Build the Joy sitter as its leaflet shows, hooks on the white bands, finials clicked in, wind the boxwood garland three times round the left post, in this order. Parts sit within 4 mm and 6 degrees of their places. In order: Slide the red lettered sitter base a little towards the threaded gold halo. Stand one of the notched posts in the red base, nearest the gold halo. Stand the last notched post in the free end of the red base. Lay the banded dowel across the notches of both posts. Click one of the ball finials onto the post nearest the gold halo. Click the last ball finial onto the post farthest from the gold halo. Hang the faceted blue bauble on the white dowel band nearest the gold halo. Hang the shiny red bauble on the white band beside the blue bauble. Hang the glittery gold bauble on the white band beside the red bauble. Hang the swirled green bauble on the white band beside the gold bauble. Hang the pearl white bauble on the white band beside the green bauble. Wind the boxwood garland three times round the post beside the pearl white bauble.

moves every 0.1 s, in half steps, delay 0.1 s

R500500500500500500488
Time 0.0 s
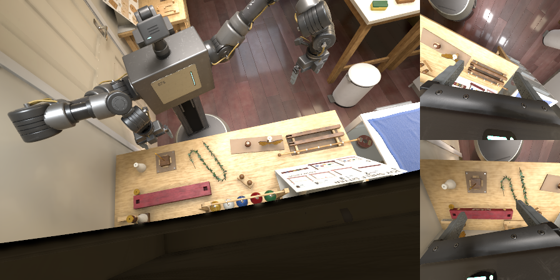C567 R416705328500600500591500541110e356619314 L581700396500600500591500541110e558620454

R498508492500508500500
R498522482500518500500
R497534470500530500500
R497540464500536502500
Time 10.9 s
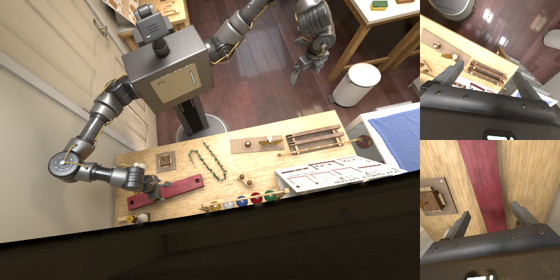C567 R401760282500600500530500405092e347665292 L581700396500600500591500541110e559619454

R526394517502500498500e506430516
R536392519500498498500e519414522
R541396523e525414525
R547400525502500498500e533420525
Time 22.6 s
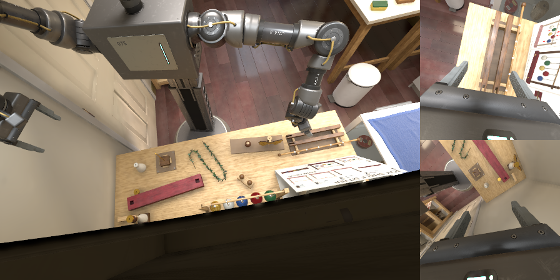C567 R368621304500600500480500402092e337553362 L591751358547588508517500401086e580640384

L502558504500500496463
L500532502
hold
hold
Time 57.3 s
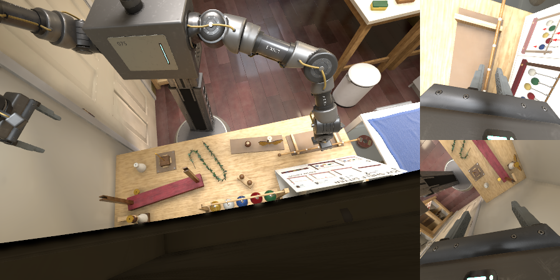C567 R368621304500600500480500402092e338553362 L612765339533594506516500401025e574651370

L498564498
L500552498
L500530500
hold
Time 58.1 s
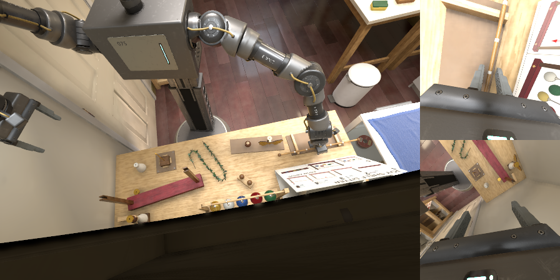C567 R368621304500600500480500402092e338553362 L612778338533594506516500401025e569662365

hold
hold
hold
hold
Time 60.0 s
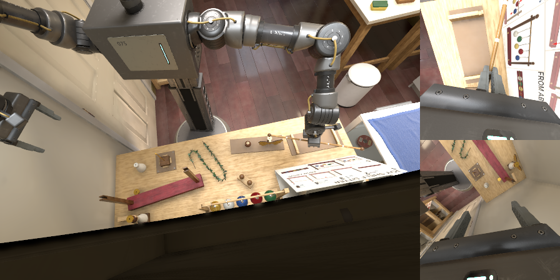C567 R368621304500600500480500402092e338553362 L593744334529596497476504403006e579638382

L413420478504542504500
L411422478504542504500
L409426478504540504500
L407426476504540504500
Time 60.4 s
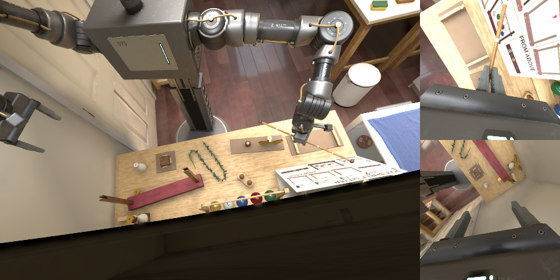C567 R368621304500600500480500402092e338553362 L576728330525596491449505414006e580634386

L418440480504534502500
L444460487504524500500
L464478491502514500500
L472484493502512502500
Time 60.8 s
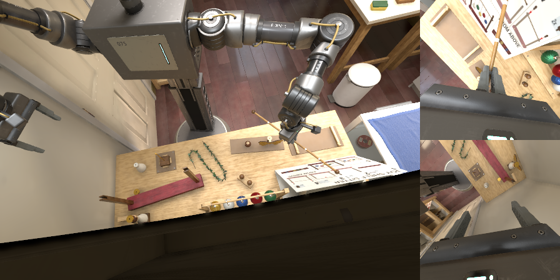C567 R368621304500600500480500402092e338553362 L562717326522597488432506427006e580634382

Re500500498 L472484491502512502500e496488484
L472482491502512502500e498482480
Re496500498 L470480491500510500500e494476480
Re498502498 L464476493500514500500e495474476
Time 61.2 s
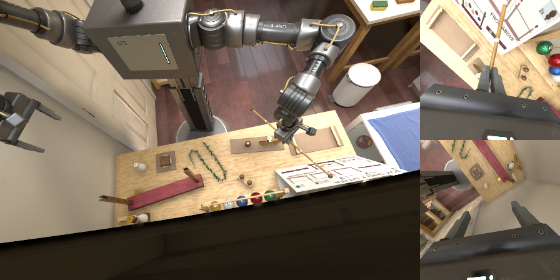C567 R368621304500600500480500402092e337553362 L556713325520597487426506433006e579631378

L442462485500522500500e487462464
L420448480502532502500e481452446
L409440476502538502500e470440433
L401440476502540502500
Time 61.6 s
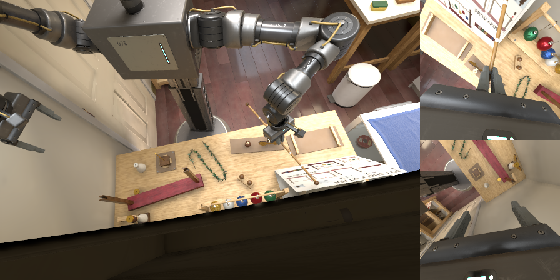C567 R368621304500600500480500402092e337553362 L544705322517597484416506446006e577625371

L399442474502540500500e456430425
L395444473502540500500e448426423
L395448473502540502500e440426429
L393450473500542502500e430422434
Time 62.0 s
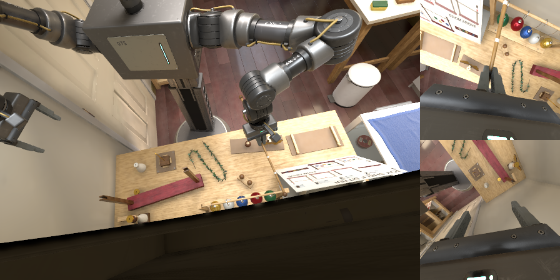C567 R368621304500600500480500402092e337553362 L524694317513597481404507472006e568611356

L393452471500542502500e427424440
L393454471500540502500
L389456469500540502500
L389460471500540502500
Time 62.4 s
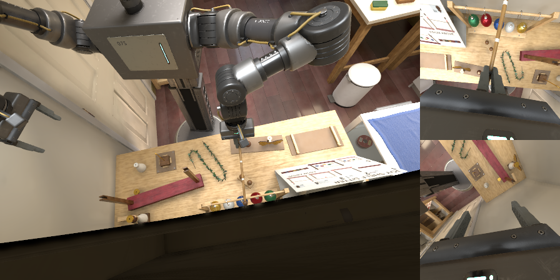C567 R368621304500600500480500402092e337553362 L502684311506597479400507500006e553596343

L389464469498540502500e419458454
L389466469498540502500
L389470469498540500500
L385472469496540502500
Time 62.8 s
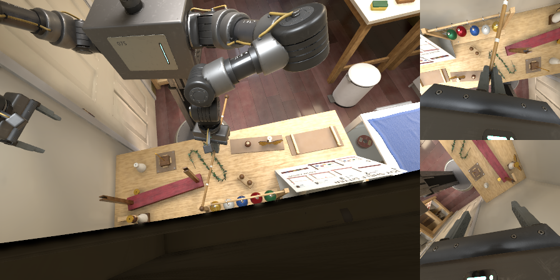C567 R368621304500600500480500402092e337553362 L479677305500597477404506528006e537587333

L387478469496538502500
L385482467496538502500e415486468
L385488465496540502500e411490470
L385494467494540502500
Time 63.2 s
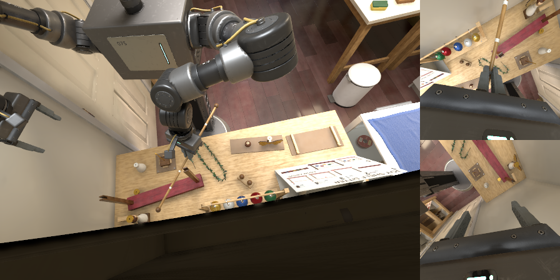C567 R368621304500600500480500402092e337553362 L456673299493597476415507553006e519584326

L385502467494538502500
L385510465494538502500
L389518465492538502500
L389526465492538502500e415526476
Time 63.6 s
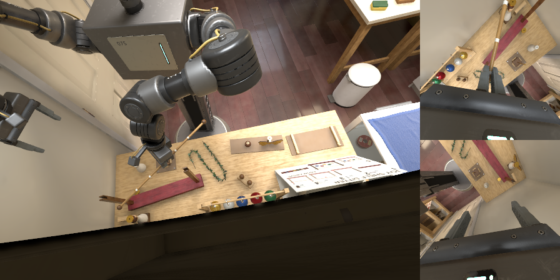C567 R368621304500600500480500402092e337553362 L433674292485596476433508574006e502585320

L393540467492538502500
L401552468490538502500
L411568470488538502500
L423582472490536502500
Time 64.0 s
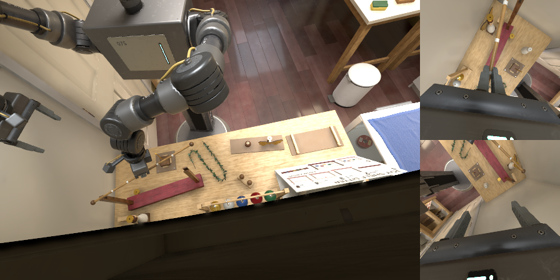C567 R368621304500600500480500402092e337553362 L411682286478594475455513588006e484592315

L444594479492528502500
L464598485494518502500
L486584492496508502500
L498564498
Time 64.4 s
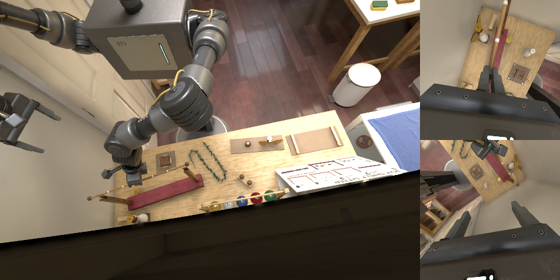C567 R368621304500600500480500402092e337553362 L400700282473593475471517594006e474606311

L502534500
L502512502
hold
hold
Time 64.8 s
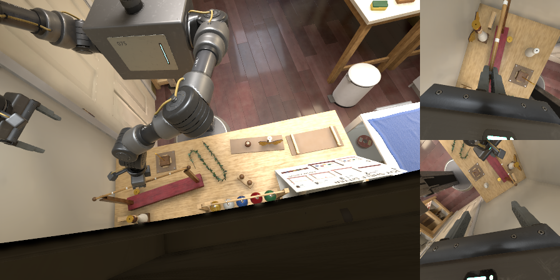C567 R368621304500600500480500402092e337553362 L400707282472593475471517594006e473613309

hold
hold
L500502500500500498500
L500506500
L500508500
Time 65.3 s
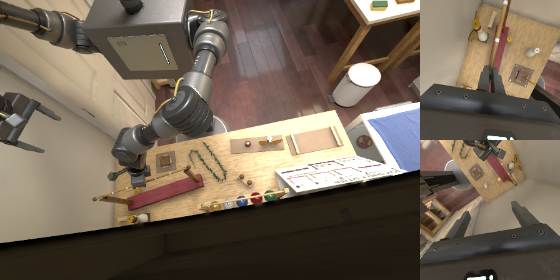C567 R368621304500600500480500402092e337553362 L400707282473593475471517594006e472613309

L500510500
L500510500
L502510500
L502510500
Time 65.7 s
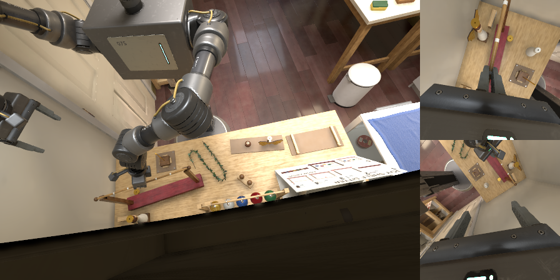C567 R368621304500600500480500402092e337553362 L400709282473593475471517594006e472614309

L500510500
L500510500
L500510502
L500512502
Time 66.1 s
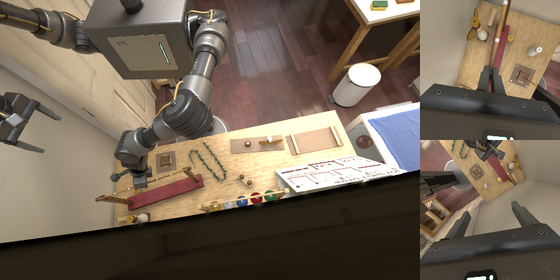C567 R368621304500600500480500402092e337553362 L400711282473593475471517594006e471616309

L500512500
L500510500
L500510500
L500510500
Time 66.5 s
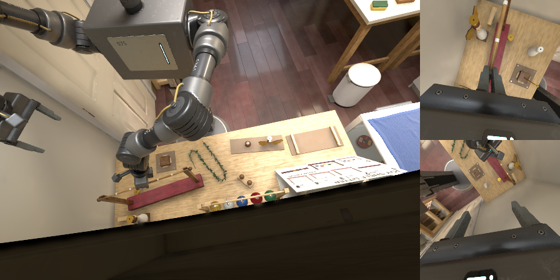C567 R368621304500600500480500402092e337553362 L400714282473593475471517594006e471618309

L500510500
L500510500
hold
L502506502
